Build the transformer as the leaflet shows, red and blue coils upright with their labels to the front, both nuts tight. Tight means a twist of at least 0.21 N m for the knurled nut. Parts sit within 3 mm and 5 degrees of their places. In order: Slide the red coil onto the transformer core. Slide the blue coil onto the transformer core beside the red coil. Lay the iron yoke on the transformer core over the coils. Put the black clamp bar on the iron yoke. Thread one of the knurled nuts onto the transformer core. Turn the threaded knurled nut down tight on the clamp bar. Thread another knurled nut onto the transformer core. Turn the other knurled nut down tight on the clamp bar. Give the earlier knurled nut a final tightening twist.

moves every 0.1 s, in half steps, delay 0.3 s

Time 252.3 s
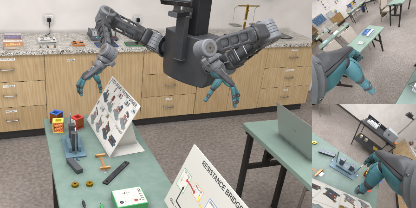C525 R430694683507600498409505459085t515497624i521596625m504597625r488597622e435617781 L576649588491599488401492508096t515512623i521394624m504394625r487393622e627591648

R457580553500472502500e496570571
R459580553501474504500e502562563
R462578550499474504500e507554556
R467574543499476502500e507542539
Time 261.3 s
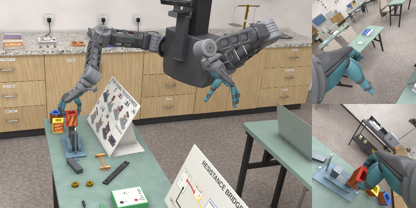C525 R408716663497600506409500459051t516510624i521576625m504575625r488575622e433638758 L576649588491599488401492508096t515512623i521394624m504394625r487393622e627591648

R498540500
R500544500
R500544500
R500538500e504512489
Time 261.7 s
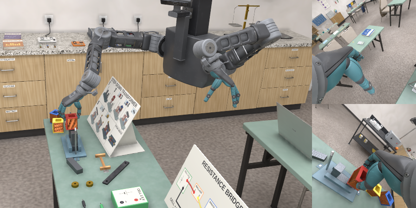C525 R408721663497600507409500459051t516510624i521576625m504576625r488575622e433641757 L576650588491599488401492508096t515512623i521394624m504394625r487393622e627591648

R498528500t499537492
R498518500
R498512500
R498506500
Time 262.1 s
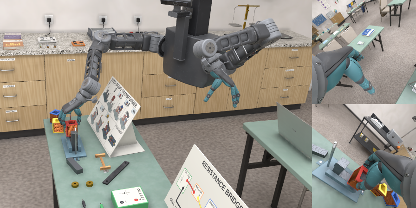C525 R408730663497600507409500459051t516510624i521576625m504576625r488575622e434645755 L576649588491599488401492508096t515512623i521394624m504394625r487393622e627591648

hold
hold
Rt500519498i500490498m500495499r500497500
Rt501500500i500499500m500499500r500499500
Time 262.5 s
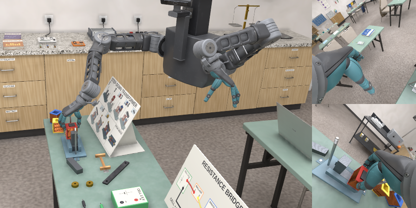C525 R408733663497600507409500459051t515510624i521576625m504575625r488575622e434646754 L576649588491599488401492508096t515512623i521394624m504394625r487393622e627591648

Rt500498500i500502500m500502500r500502500
Rt500496500i500504500m500504500r500505500
Rt499493500i500511500m500512500r500513500
Ri500512500m500512500r500512500
Rt500499500i500508500m500508500
Rt500503500
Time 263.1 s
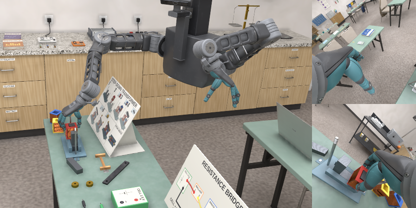C525 R408733663497600507409500459058t516506625i521579625m504578625r488578622e434646754 L576650588491599488401492508096t515512623i521394624m504394625r487393622e627591648

hold
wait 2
R500474500498506500500t500494500i500507500m500507500r500507500
R500446500496514499500t500493500m500508500r500508500
R500428500491528498500i500506500
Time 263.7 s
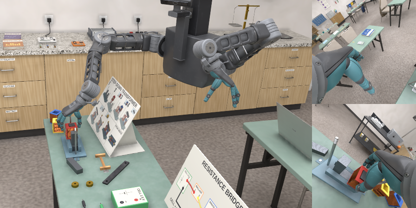C525 R408733663497600507409500459069t515504625i521589626m504588625r488589622e434646754 L576650588491599488401492508096t515512623i521394624m504394625r487393622e627591648

R497430507489542496500
R492438518487550497500
R481450533485552497500
R472466549485552499500
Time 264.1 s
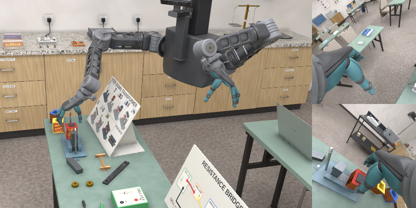C525 R408724663498600504405500469083t515498625i521595626m504595625r488596622e434642755 L576649588491599488401492508096t515512623i521394624m504394625r487393622e627591648

R466478559486552501500
R465490562486550503500
R465498562486550503500
R465502563487550505500
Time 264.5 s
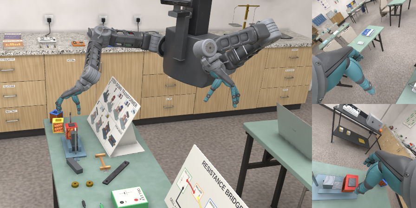C525 R405713669500600493400500505084t515497625i521596626m504596625r488596622e433639759 L576649588491599488401492508096t515512623i521394624m504394625r487393622e627591648

R467502563487552507500
R467504561487552507500
R466504559490550509500
R465504562490550511500
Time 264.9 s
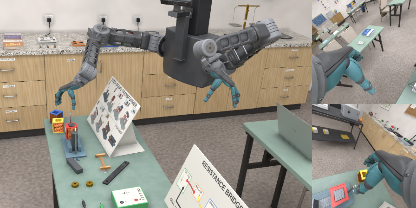C525 R397712682493598484409500541084t515497625i521596626m504596625r488596622e431639767 L576649588491599488401492508096t515512623i521394624m504394625r487393622e627591648

R467504561490552511500e498500517
R466506559490552511500e498504509
R466504557493550512500
R466508557495550513500
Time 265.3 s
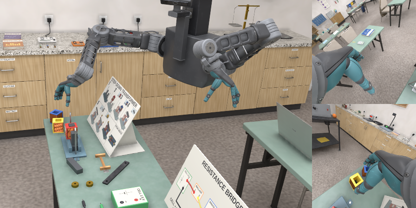C525 R390713695480596481430499572084t515497625i521596626m504596625r488596622e429641772 L576649588491599488401492508096t515512623i521394624m504394625r487393622e627591648

R468512557495552513500
R468520557497552513500
R469526552497550515500
R475540541499550515500
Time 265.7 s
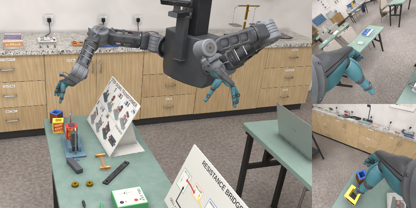C525 R382714708465592486461500592084t515497625i521596626m504596625r488596622e429642774 L576649588491599488401492508096t515512623i521394624m504394625r487393622e627591648

R482552529499550515500
R493560514501548514500
R499560502503546514500
R501554496503538512500
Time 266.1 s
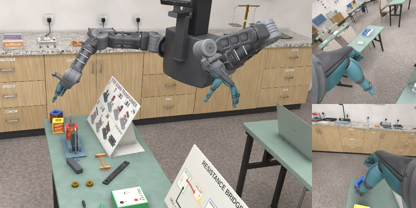C525 R376719719453588499498500600084t515497625i521596626m504596625r488596622e429648772 L576650588491599488401492508096t515512623i521394624m504394625r487393622e627591648

R501544496502530508500
R500524498501516504500
R500508500500506502500
hold
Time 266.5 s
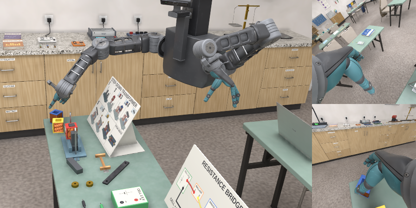C525 R375731722447583517531499595084t515497625i521596626m504596625r488596622e432658760 L576649588491599488401492508096t515512623i521394624m504394625r487393622e627591648

hold
R503528497t500504500i500496500m500495500r500496500
R505554495
R507560496t500504500i500496500m500495500r500496500
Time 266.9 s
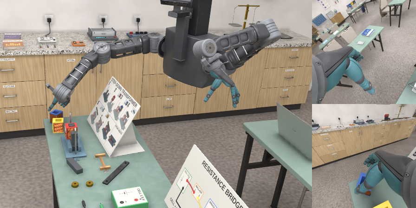C525 R375734722447582522538500592084t515497625i521596626m504596625r488596622e434661755 L576650588491599488401492508096t515512623i521394624m504394625r487393622e627591648

R503546497t500504500i500496500m500496500r500496500
R500526500t500504500i500496500r500496500
Rt500504500i500499500m500499500
Rt500514500i500493500m500495500
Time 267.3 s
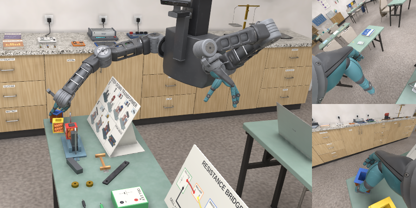C525 R376743721447582522538499593076t515501625i521592626m504591625r488593622e437666752 L576649588491599488401492508096t515512623i521394624m504394625r487393622e627591648

R498500500500500498500t500504500i500498500m500498500
Rt500511500i500493500m500496500
R500500500t500493500i500503500m500502500
hold
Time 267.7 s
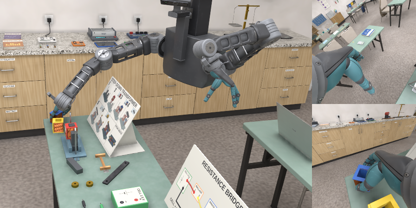C525 R376746721447582522538500593066t515507625i521588626m504588625r488589622e438669751 L576649588491599488401492508096t515512623i521394624m504394625r487393622e627591648

hold
hold
Rt500503500i500497500m500495500r500495500
hold
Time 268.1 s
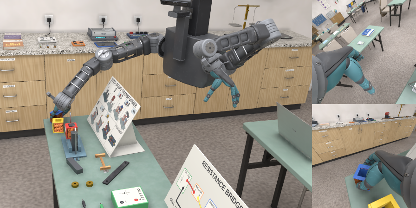C525 R375746721448582522538499593065t515508625i521587626m504587625r488589622e438669751 L576649588491599488401492508096t515512623i521394624m504394625r487393622e627591648

Ri500496500m500495500r500495500
Rt500503500i500496500m500495500r500495500
Rt500503500i500496500m500495500r500495500
Ri500496500m500499500r500495500
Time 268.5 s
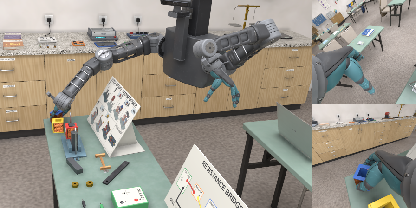C525 R375746721448582522538499593062t515508625i521585626m504583625r488584622e438669751 L576649588491599488401492508096t515512623i521394624m504394625r487393622e627591648

Rt500503500i500496500m500501500r500495500
Rt500503500i500495500r499500500
Rt500499500i500495500
Rt500511499i500494499m500496499r500498499
Rt501525496i500487498m500492499r500496499
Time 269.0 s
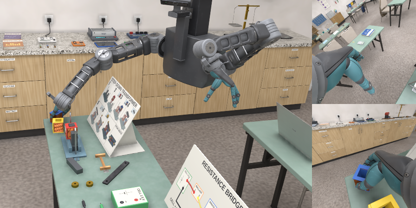C525 R375746721448582522538499593056t515510625i521581626m504581625r488579622e438669751 L576650588491599488401492508096t515512623i521394624m504394625r487393622e627591648

Rt502536492i499482496m500489498r501495499
hold
Rt503536491i499478495m500488497
hold
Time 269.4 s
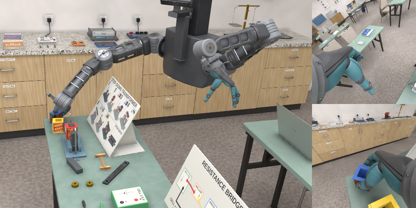C525 R375746721448582522538499593053t515511625i521579626m504579625r487579621e438669751 L576649588491599488401492508096t515512623i521394624m504394625r487393622e627591648

Rm501488498r500495500
Rm501489498
R500484500500496500500
R500456500498492500500
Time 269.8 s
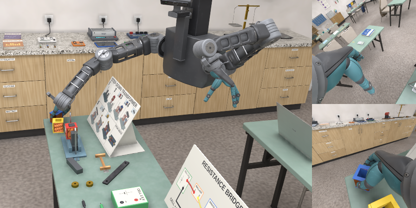C525 R375746721448582522538499593051t516513625i521578625m503578625r488578621e438669751 L576649588491599488401492508096t515512623i521394624m504394625r487393622e627591648

R497432503499484502500
R497422505500474502500
R499422506502464500500
R503424503500462500500
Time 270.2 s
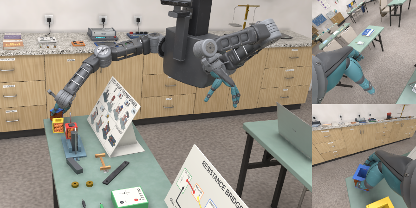C525 R376741721447582519534500594051t516513625i520578625m504578625r487578622e436666754 L576649588491599488401492508096t515512623i521394624m504394625r487393622e627591648

R502424501500462500500
R503426495500462500500t501536491r500494499
R509428486500462500500
R515434474500462500500
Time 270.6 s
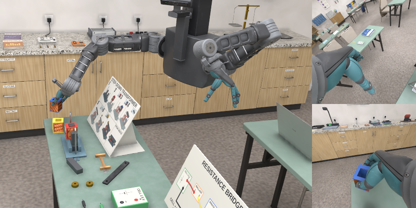C525 R376725721443582505509500600051t516513625i520578625m504578625r487578622e430653767 L576649588491599489401492508096t515512623i521394624m504394625r487393622e627591648

R522444464502462500500
R526454455502460500500
R531464448500460500500e503470503
R532474443500462500500e503474497
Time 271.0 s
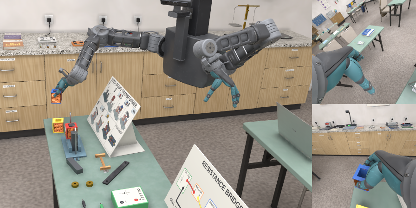C525 R378710717444582489481500598051t516513625i520578625m504578625r487578622e428643778 L576649588491599488401492508096t515512623i521394624m504394625r487393622e627591648

R533480439500462500500
R533486439500462500500
R533488439500462500500
R535488438500460500500
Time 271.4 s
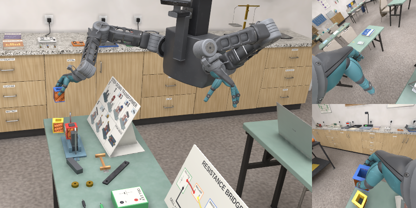C525 R384704705449582474454499589051t516512625i520578625m504578625r487578622e429638779 L576649588491599488401492508096t515512623i521394624m504394625r487393622e627591648

R533488439500460500500
R533488439500462500500t500536491i500479496
R533488437498462500500
R535488437498460500500
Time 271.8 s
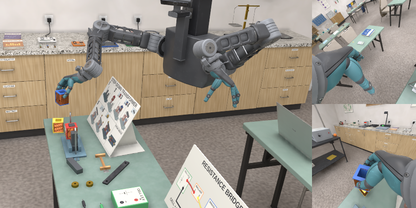C525 R392702691459582461431499572051t516512625i520578625m504578625r487578622e429636777 L576649588491599488401492508096t515512623i521394624m504394625r487393622e627591648

R533488439500460500500
R531488439500462500500
R531488437500462500500
R533488437500460500500
